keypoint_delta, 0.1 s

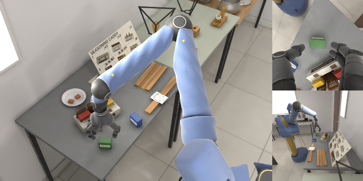R -160 1226 866, 0 100 0, -100 0 6, 82, tips 0 -53 177, 15 51 178, -15 51 178. Base. Camera 1333, 0 72 69, 100 0 0

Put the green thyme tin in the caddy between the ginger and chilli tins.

R500503500504499500495499501t500500500i500500500m500500500 B500500500
